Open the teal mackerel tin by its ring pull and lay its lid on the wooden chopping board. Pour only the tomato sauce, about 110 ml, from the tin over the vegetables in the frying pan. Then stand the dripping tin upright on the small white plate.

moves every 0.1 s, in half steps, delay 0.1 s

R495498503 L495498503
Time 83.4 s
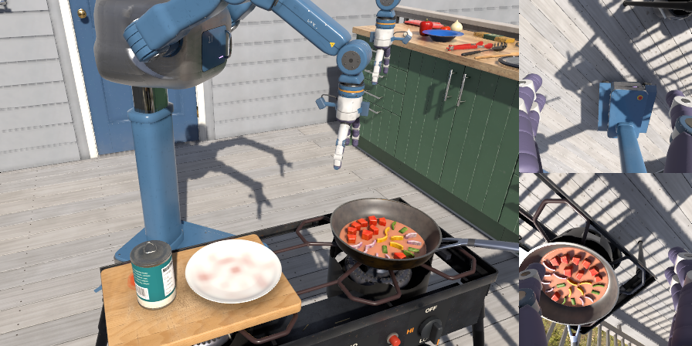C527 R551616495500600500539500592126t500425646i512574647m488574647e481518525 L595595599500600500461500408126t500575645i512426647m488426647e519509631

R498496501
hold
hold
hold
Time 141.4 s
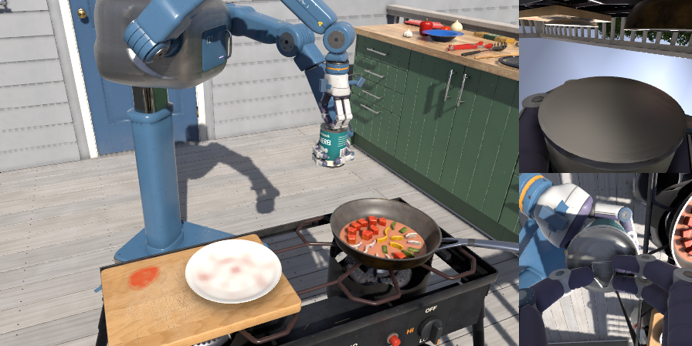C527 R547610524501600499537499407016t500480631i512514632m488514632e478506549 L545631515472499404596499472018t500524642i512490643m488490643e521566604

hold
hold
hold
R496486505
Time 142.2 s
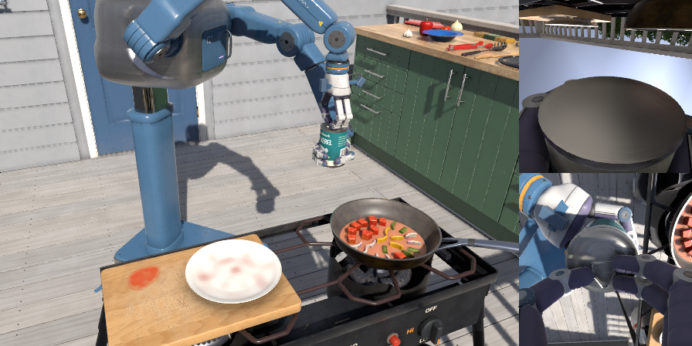C527 R547610524500600500536500407016t500480631i512514632m488514632e478506549 L545631514471500404596499471018t500524642i512490643m488490643e521566604

Rt500521485i500482488m500483488 L487504506
hold
hold
hold
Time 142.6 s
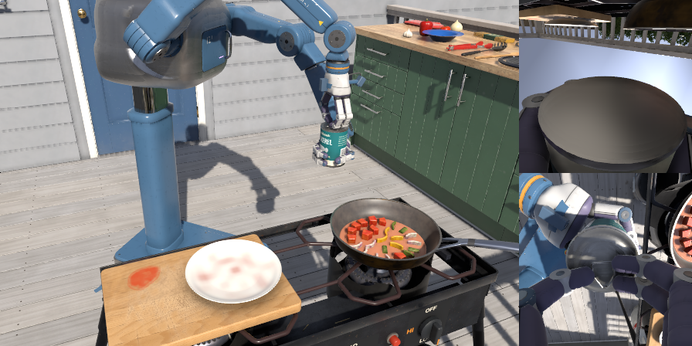C527 R547610524500600500536499407016t500481631i512514632m488514632e478506549 L545631514471500404596499471018t500524642i512490643m488490643e521565604

hold
hold
hold
hold
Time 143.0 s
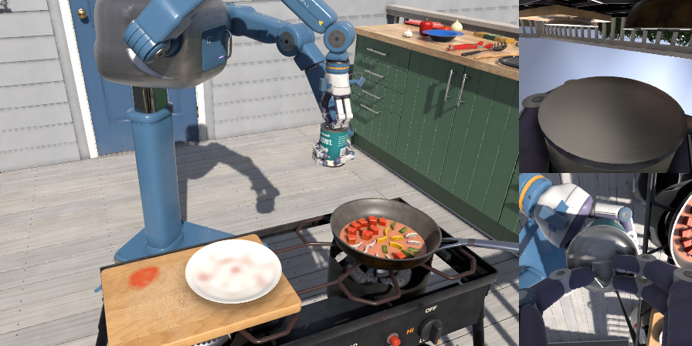C527 R547610524500600500536499407016t500481631i512514632m488514633e478506549 L545631514471500404596499471018t500524642i512490643m488490643e521565604

hold
hold
hold
R496486505
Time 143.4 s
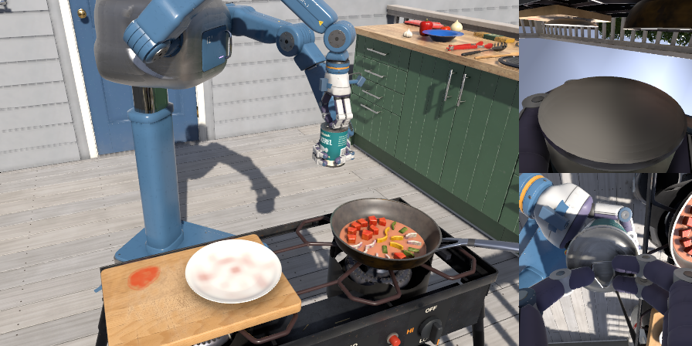C527 R547610524500600500536499407016t500481631i512514632m488514633e478506549 L545631514471500404596499471018t500524642i512490643m488490643e521565604

R496484505
hold
R496484505
hold
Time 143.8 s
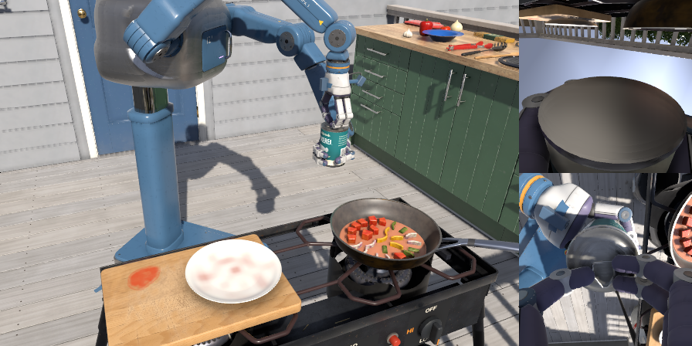C527 R547609524500600500536499407016t500481631i512514632m488514633e478506549 L545631514471500404596499471018t500524642i512490643m488490643e521565604

hold
hold
hold
hold
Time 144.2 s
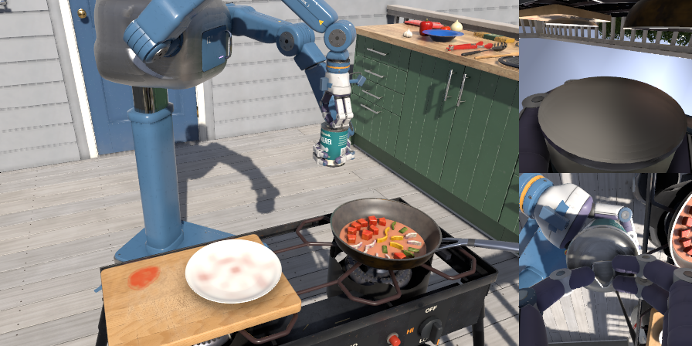C527 R547609524500600500536499407016t500481631i512514632m488514633e478506549 L545631514471500404596499471018t500524642i512489643m488490643e521565604

hold
hold
R496484505
hold
